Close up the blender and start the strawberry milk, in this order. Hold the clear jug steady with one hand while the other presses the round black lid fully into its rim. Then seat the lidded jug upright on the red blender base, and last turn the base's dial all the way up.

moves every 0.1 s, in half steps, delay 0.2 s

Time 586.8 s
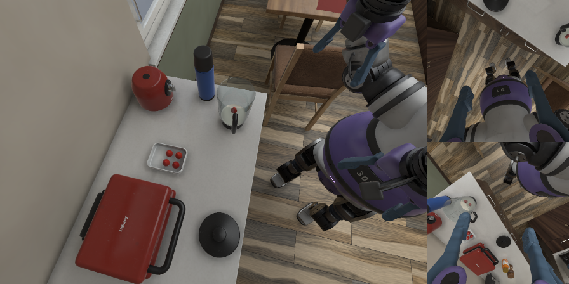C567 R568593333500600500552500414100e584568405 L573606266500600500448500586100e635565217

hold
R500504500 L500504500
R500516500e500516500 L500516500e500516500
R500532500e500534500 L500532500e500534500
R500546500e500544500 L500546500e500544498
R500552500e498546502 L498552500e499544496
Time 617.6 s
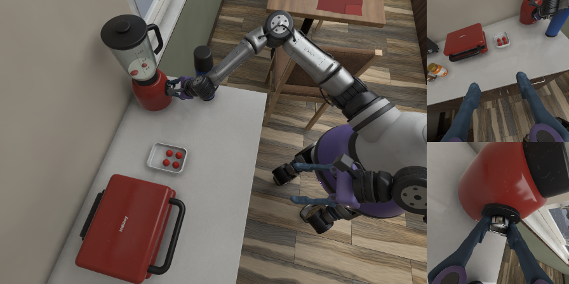C567 R451686392432558545508445583031e553629406 L549632275428567519526501596070e643592205

R500500500500502502521
hold
hold
hold
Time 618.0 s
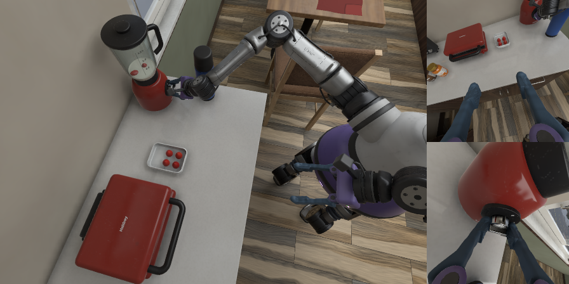C567 R451686392432558545508445583031e553629407 L549632275428567519526501596070e643592205

hold
R500500500500500500500
R500500502506500499500
R500498502522498496500
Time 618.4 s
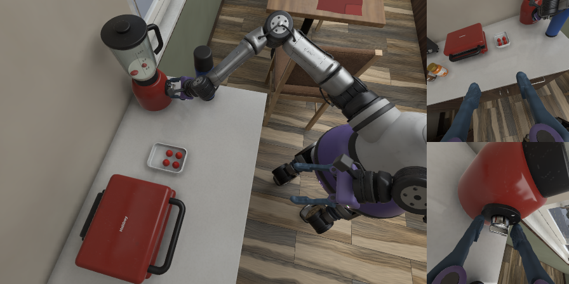C567 R451686391432558545509445583052e553629406 L549632274428567519526501596070e643592205

R500498502540498495500
R501498504557498492500e468484445
R499496504567496490500
R499494504572496491500
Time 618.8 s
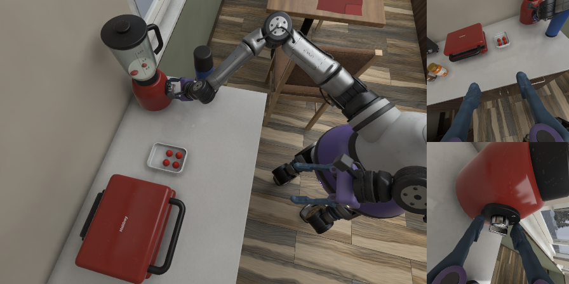C567 R451686392433552553506432573052e550627402 L549632275428567519526501596070e643592205

R501494504572496491500
R500494502571496489500
R500494500567496490500
R500494500555496492500
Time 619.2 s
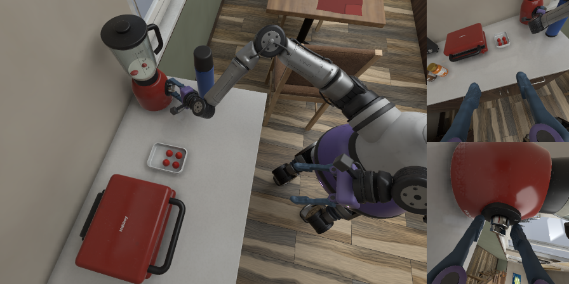C567 R451685393434523572498404529052e542625387 L549632274428567519526501596070e643591205

R500496500540498495500
R500498500520500498500
R500500500506500499500
hold
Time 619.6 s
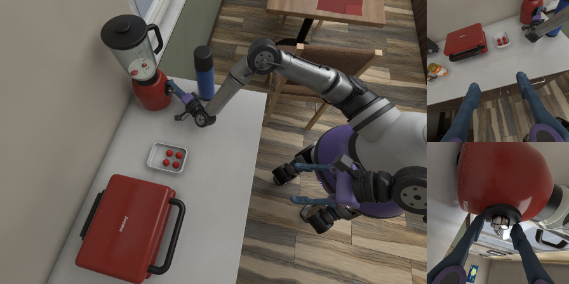C567 R451684393433495574492401486052e538628375 L549632274428567519526501596070e643592205

hold
hold
R500500500500500500460
R500500500500500500460
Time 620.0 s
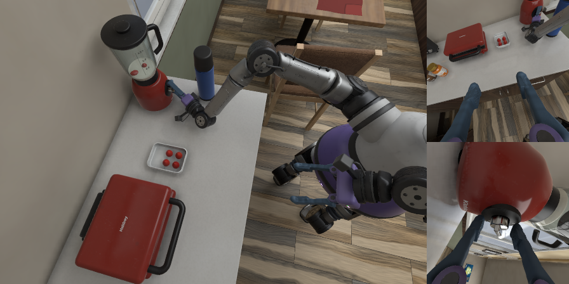C567 R451684393432494573492402484052e537628374 L549632275428567519526501596070e643592205

R500500500500500500460
R500500500500500500460
R500502500500500500468
hold
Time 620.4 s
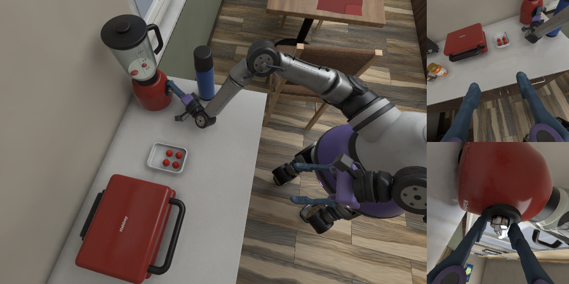C567 R451683393433493573492402483032e537628374 L549632274428567519526501596070e643592205

hold
hold
R502502500498500500500
R502504500484500503500
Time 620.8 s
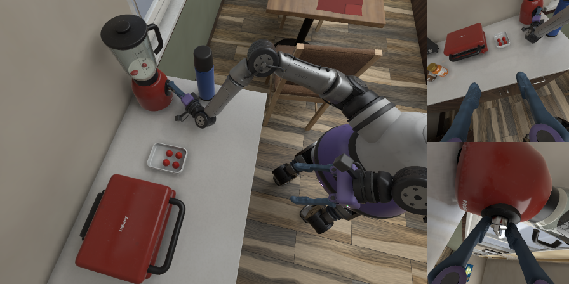C567 R451683393432493573492402483031e537628374 L549632274428567519526501596070e643592205

R502506500466502504500
R502506500448504507500
R502508500437504510500
R502508500431504511500
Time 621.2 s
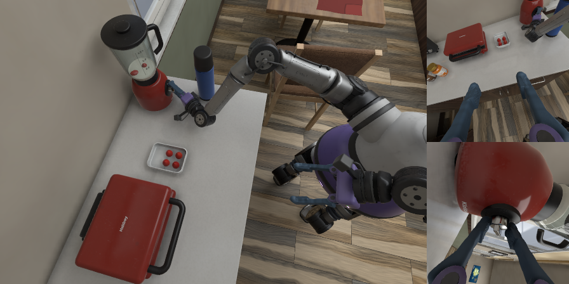C567 R451684393433501574493400496031e538626377 L549632274428567519526501596070e643592205

R502508498429504511500
R502508498427504511500
R501508496429504511500
R501506496439504509500
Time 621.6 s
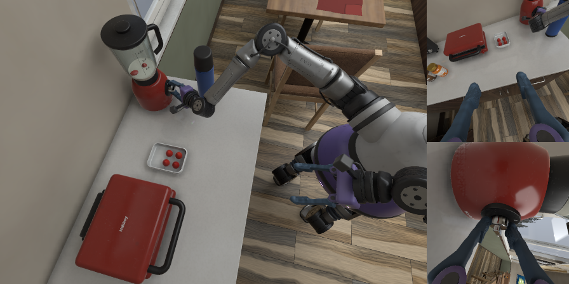C567 R451685392434534567501411545031e545624391 L549632274428567519526501596070e643592205

R502504498452504507500e528528552
R502504498472504505500
R500500498488502502500
hold
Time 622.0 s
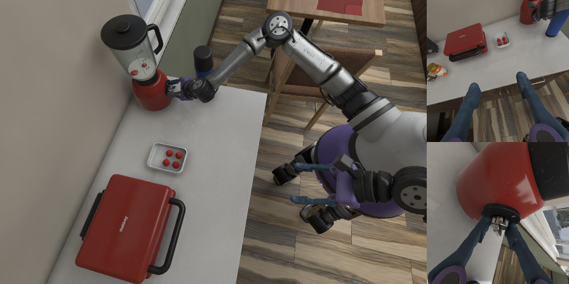C567 R451686392433557548507441580031e552628405 L549632275428567519526501596070e643592205

hold
hold
R500498498498500500526
R502498498
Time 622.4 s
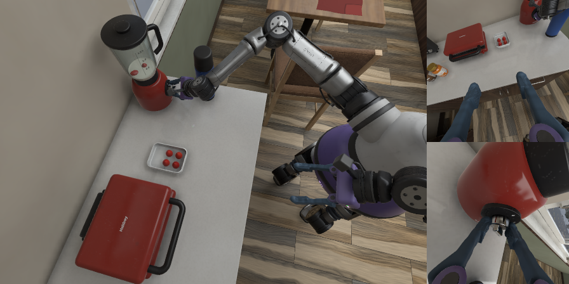C567 R451686392433558546508444583030e553629406 L549632275428567519526501596070e643592205

R504498499
R508496499
R513490494
R523480484
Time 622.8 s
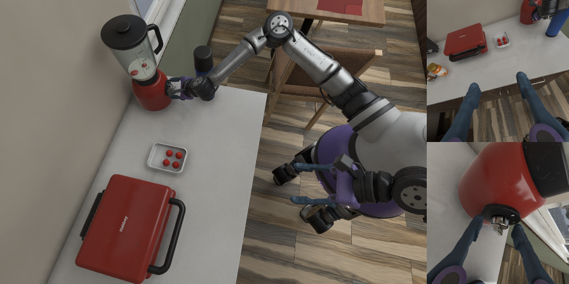C567 R451686391433558546508445583056e553629407 L549632274428567519526501596070e643592205

R533472478
R540466474
R542466472
R533472478500500500500
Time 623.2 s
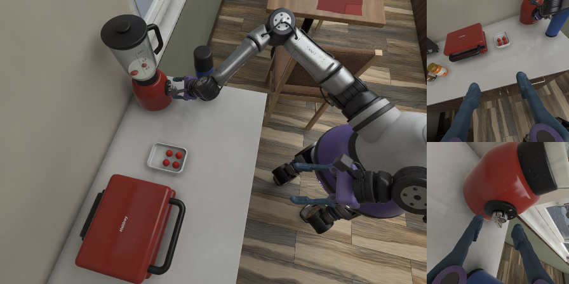C567 R456682388433558546509445583056e555629409 L549632274428567519526501596070e643592205

R522480486
R511490494
hold
hold
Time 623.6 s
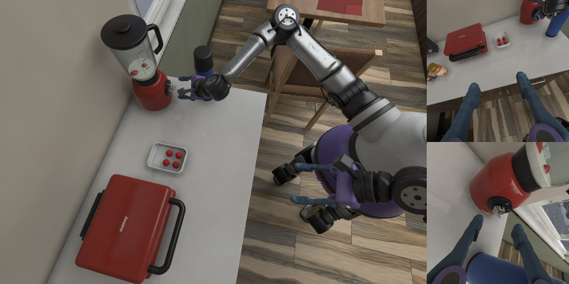C567 R463675383432558545508445583056e558628412 L549632274428567519526501596070e643592205

hold
hold
hold
hold
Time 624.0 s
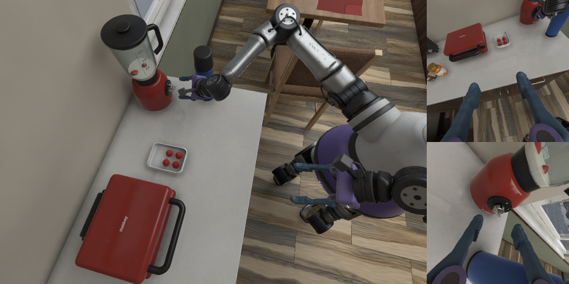C567 R464675383432558545508445583056e558627412 L549632274428567519526501596070e643592205

hold
hold
hold
hold
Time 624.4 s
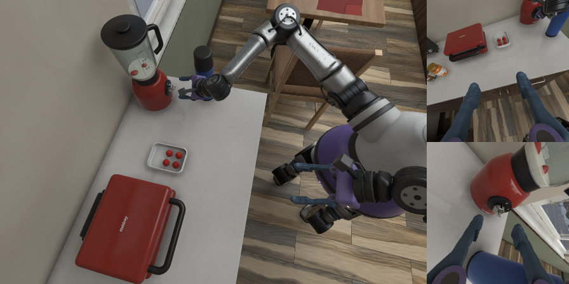C567 R464675383433558545508445583056e558627412 L549632274428567519526501596070e643592205

hold
hold
hold
hold
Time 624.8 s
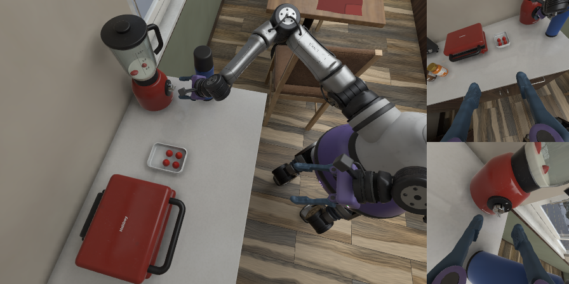C567 R464675383433558545508445583056e558627412 L549632274428567519526501596070e643592205

hold
hold
hold
hold
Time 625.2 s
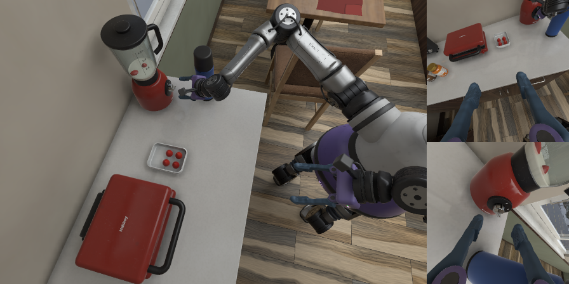C567 R464675383433558545508445583056e558627412 L549632274428567519526501596070e643592205

hold
hold
hold
hold
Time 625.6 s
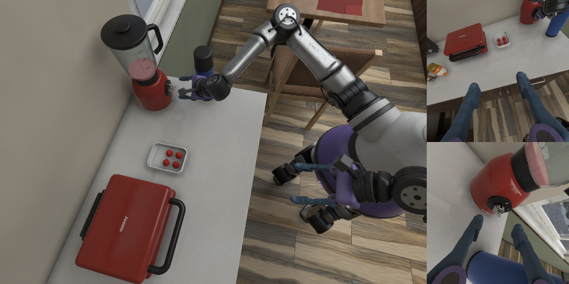C567 R464675383432558545508445583056e558627412 L549632274428567519526501596070e643592205

hold
hold
hold
hold
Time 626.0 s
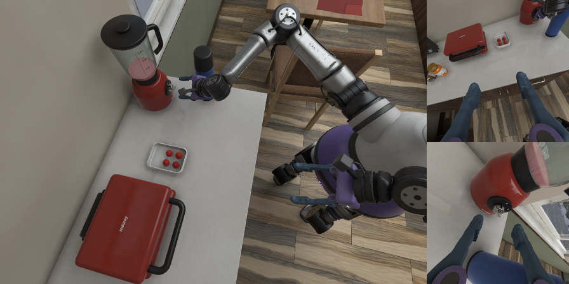C567 R464675383432558545508445583056e558627412 L549632274428567519526501596070e643592205

hold
hold
hold
hold
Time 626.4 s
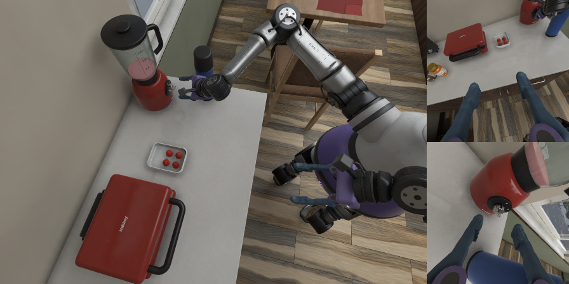C567 R464675383433558545508445583056e558627412 L549632274428567519526501596070e643592205

hold
hold
hold
hold
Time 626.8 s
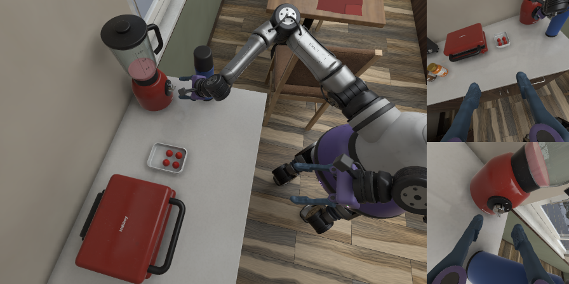C567 R464675383433558545508445583056e558627412 L549632274428567519526501596070e643592205

hold
hold
hold
hold
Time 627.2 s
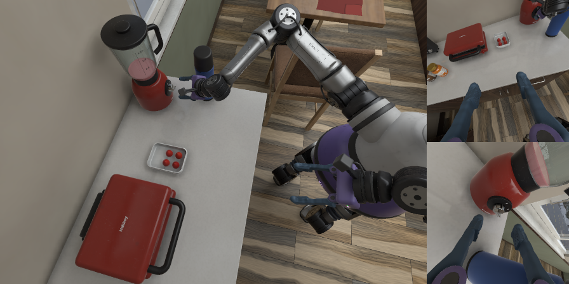C567 R464675383433558545508445583056e558627412 L549632274428567519526501596070e643592205

hold
hold
hold
hold
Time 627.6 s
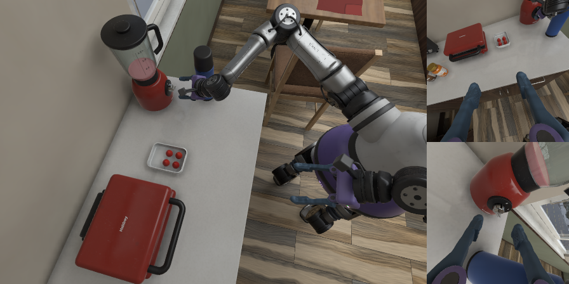C567 R464675383433558545508445583056e558627412 L549632274428567519526501596070e643592205

hold
hold
hold
hold
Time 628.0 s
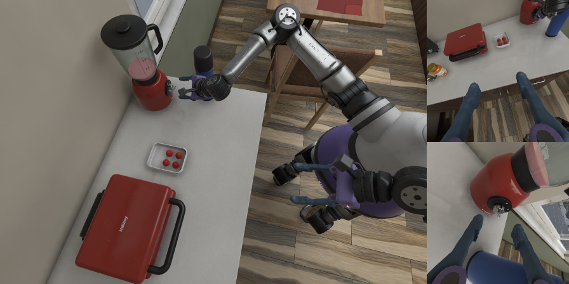C567 R464675383432558545508445583056e558627412 L549632274428567519526501596070e643592205

hold
hold
hold
hold
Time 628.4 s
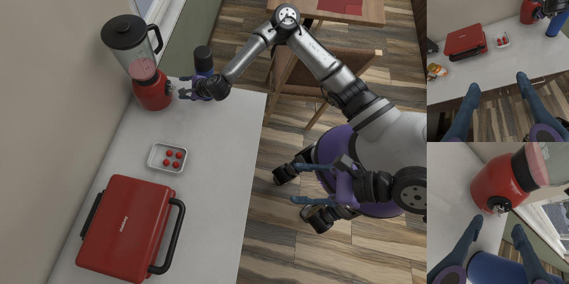C567 R464675383433558545508445583056e558627412 L549632274428567519526501596070e643592205

hold
hold
hold
hold
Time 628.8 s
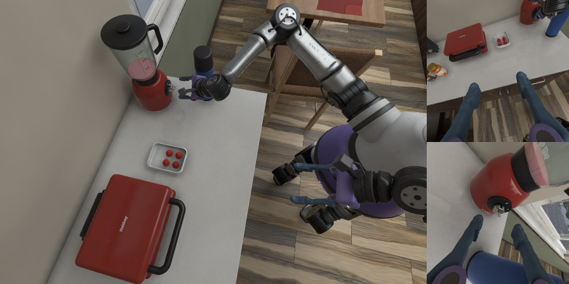C567 R464675383433558545508445583056e558627412 L549632274428567519526501596070e643592205

hold
hold
hold
hold
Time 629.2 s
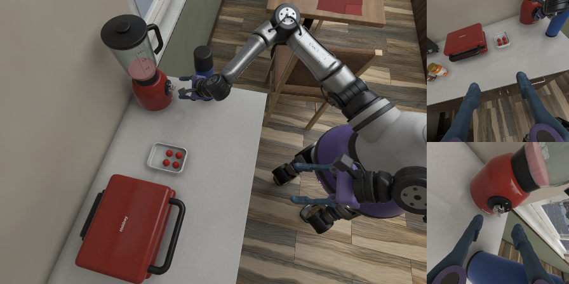C567 R464675383433558545508445583056e558627412 L549632274428567519526501596070e643592205

hold
hold
hold
hold
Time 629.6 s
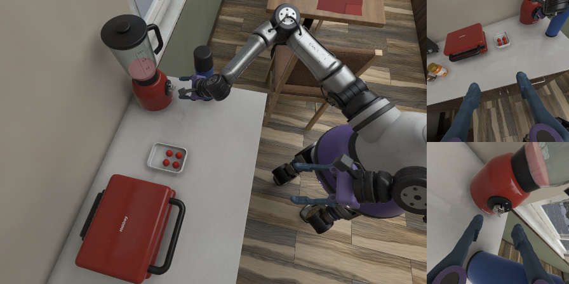C567 R464675383433558545508445583056e558627412 L549632274428567519526501596070e643592205

hold
hold
hold
hold
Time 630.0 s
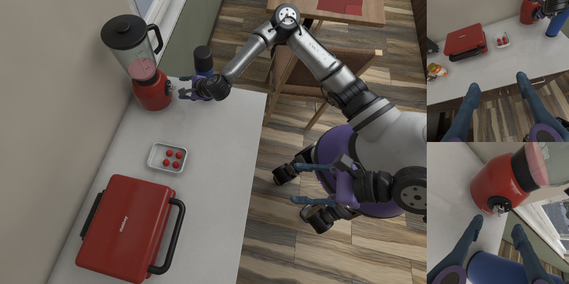C567 R464675383433558545508445583056e558627412 L549632274428567519526501596070e643592205

hold
hold
hold
hold
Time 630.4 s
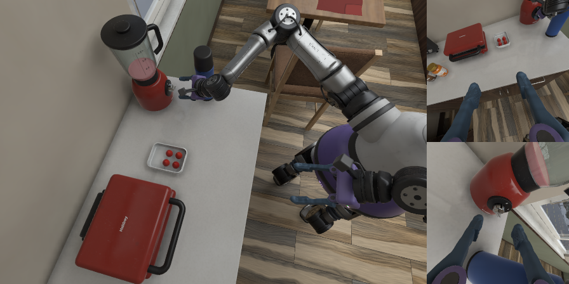C567 R464675383433558545508445583056e558627412 L549632274428567519526501596070e643592205

hold
hold
hold
hold
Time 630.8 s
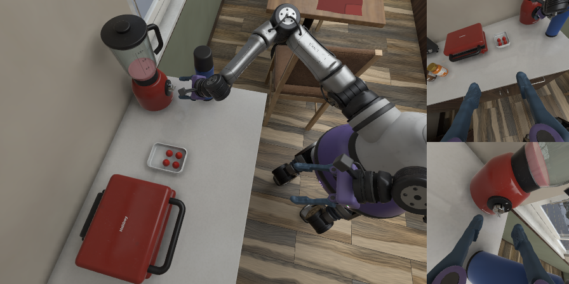C567 R464675383433558545508445583056e558627412 L549632274428567519526501596070e643592205

done
